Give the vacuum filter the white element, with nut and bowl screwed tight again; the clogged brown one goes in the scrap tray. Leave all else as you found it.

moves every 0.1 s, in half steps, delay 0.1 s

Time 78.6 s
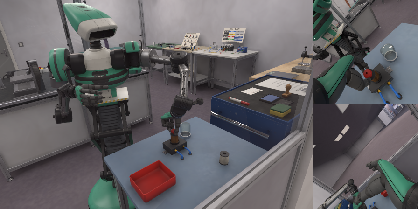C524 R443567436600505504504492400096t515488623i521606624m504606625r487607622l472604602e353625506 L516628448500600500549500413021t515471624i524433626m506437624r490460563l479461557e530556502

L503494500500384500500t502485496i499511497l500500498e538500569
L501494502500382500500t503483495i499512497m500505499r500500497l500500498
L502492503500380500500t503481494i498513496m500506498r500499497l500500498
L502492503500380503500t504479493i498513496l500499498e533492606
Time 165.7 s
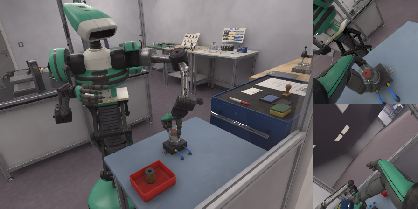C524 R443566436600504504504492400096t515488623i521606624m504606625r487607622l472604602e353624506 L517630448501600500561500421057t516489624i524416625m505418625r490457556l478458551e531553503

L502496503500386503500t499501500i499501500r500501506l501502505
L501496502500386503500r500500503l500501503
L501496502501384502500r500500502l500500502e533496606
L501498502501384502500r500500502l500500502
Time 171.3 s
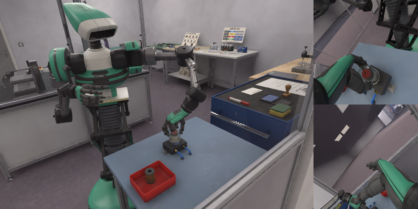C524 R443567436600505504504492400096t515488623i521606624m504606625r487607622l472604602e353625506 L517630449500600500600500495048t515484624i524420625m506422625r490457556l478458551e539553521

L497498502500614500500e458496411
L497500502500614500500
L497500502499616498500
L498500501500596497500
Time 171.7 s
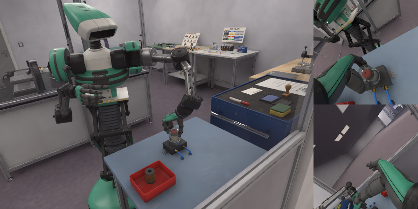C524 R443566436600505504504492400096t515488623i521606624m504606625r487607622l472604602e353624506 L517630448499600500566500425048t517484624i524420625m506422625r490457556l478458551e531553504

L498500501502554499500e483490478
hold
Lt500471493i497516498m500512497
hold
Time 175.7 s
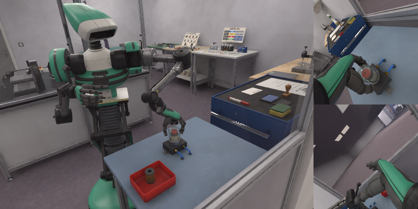C524 R443566436600504504504492400096t515488623i521606624m504606625r487607622l472604602e354625506 L517630449500600500403500476063t516492624i523415626m506414625r490460566l478461560e535554511

Lt499498500i500501500m501502500
L499500498502494499500t499493500i500506500m501507500
L499500498502486499500i500507500m500508500
L500500500500484500500t500493500i500503500m500503500l500500499
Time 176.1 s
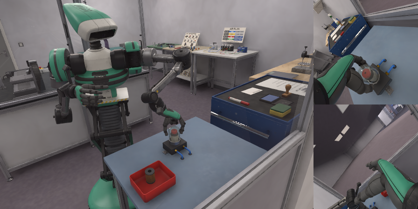C524 R443566436600505504504492400096t515488623i521606624m504606625r487607622l472604602e353625506 L517630449500600500404501473055t515488625i524418626m507419626r490460566l478461560e535554510

L498498501500484500500t501486498i499506499m500505498r500500497l500500497
L498498501500486500500t502477496i499511499m500510497l501500497
Lt503475495i499513498m499511497r500500497
L500498500500530500500t503472493i499517497m499515496r500500497l501499498
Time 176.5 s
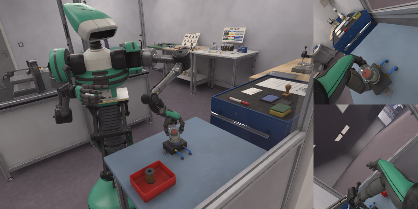C524 R443566436600505504504492400096t515488623i521606624m504606625r487607622l472604602e353625506 L517630449500600500407501463049t514484624i524419626m507421625r490460563l479461557e534555508

L501498502498576501500i498518497l501500498e523488550
L501498502498606501500r500500497l500500498
L501498502498616501500r500500497l500500498
L500498500497618500500
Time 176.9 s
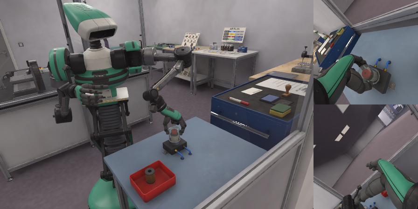C524 R443566436600505504504492400096t515488623i521606624m504606625r487607622l472604602e353624506 L517630450500600501401500515048t515484624i523420625m506422625r490460560l479460555e537553517

L500496500497618500500t502472493m500514497r500499498l500499498
L500496500497616500500
L498496501498616501500
L497496500497606502500r499499499l500499499
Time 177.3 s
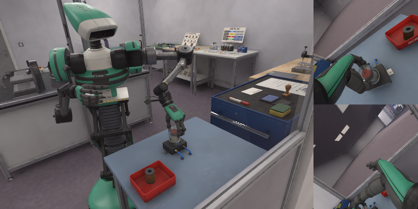C524 R443566436600505504504492400096t515488623i521606624m504606625r487607622l472604602e353624506 L517631450501600502443499582048t515483624i523420625m506422625r490459558l479459552e542554539

L497496500497594502500
L498494501497586502500
L498494501497580502500r500499499l500500499
L497494500498576501500
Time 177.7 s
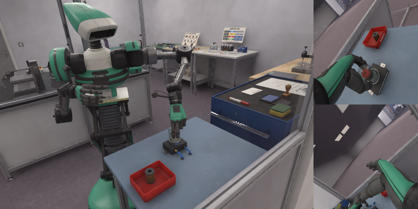C524 R443567436600505504504492400096t515488623i521606624m504606625r487607622l472604602e353624506 L518631450501600501506498600048t514483624i523419625m505421625r490458557l478458552e542555550

L497494500498574501500
L497494500498578501500
L497494500500584503500
Re500502500 L497494500500590503500e502488436
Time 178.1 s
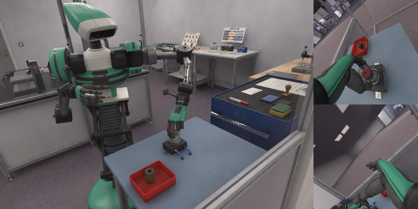C524 R443566436600505504504492400096t515488623i521606624m504606625r487607622l472604602e353624507 L518631449501600501556499583048t514483624i523420625m505421625r490458556l478459551e542555547

L497494500500600503500
L497494500498610501500
L494496499498616501500
L494496499498618501500e473496388
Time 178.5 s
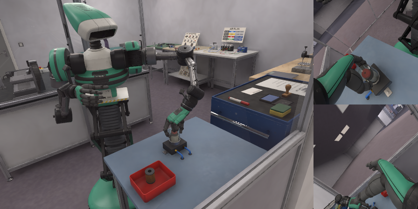C524 R443566436600505504504492400096t515488623i521606624m504606625r487607622l472604602e353624506 L518631449501600501597499526048t514483624i523420625m505422625r490458556l478459551e541553532

L496496501498618501500
L496498501500618500500
L496498501500616500500e458500414
L497498502500610500500t499471493r500499500
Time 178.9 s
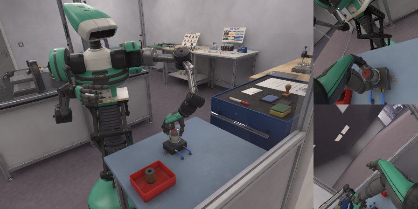C524 R443566436600505504504492400096t515488623i521606624m504606625r487607622l472604602e353624506 L517631448500600500585500447048t518485624i523420625m505423625r490458556l478459551e535554511

L500498503500592500500t495470493m501511497
L501500504502570499500t490471493
L504500505502556499500t484471492i501517497e484490479
L508500507500542497500
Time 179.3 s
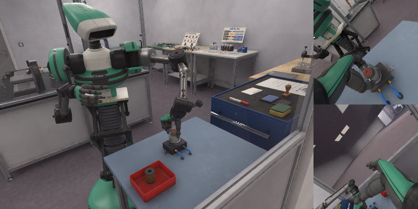C524 R442567436600504504504492400096t515488623i521606624m504606625r487607622l472604602e353624507 L515630448499600500542500409045t524483624i521419625m503427625r490457556l478459551e529553500

L512500509500526497500
Lt505478495i501516498
Lt507487498i501512499m502502499
Lt506492499i501509499m502499499r500500499
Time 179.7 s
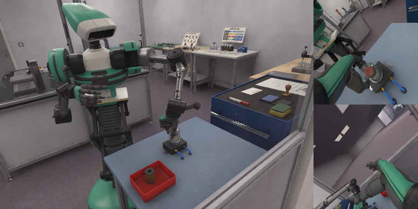C524 R442566436600504504504492400096t515488623i521606624m504606625r487607622l472604602e353625506 L514630447499600500528500404037t510477623i522420625m504430624r490457556l478459551e527552498

Lt503496500i501506500m501499500
L519502508500498497500t501498500i500501500m500501500r499500500
L516502505500494497500t501498500i500499500m499502500r500500501
L515502504500492500500t503499500i500498500m499501500
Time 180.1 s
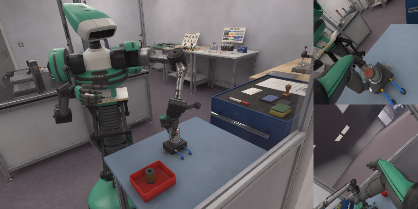C524 R442566436600504504504492400096t515488623i521606624m504606625r487607622l472604602e353625506 L515630448500600500528501404042t506481623i521420626m505427625r490457556l478459551e528552499

L512502503500490500500t504499500i500498500m500500499
L510502503499490498500t504500500i500498500m501499500
L507498502500488497500t506507500i500494500m501492500r500501502l500501501
L507486502502484493500t509514501i501489500m502485500l501502505
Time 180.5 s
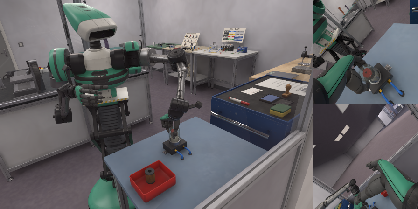C524 R443566436600504504504492400096t515488623i521606624m504606625r487607622l472604602e353625506 L516630448500600500533501406047t507483623i522417626m504424625r490457557l478459551e528552499

L504470502506476488500t510520500i502485500m503478499r500502506l501502505
L497448500510468483500t505514501i502490500m502487500r500500504l500501502
L491432504513458478500t500505500i501497499m501496500r500501503l500500504e501468504
L485420516518452474500i500502500r500500502
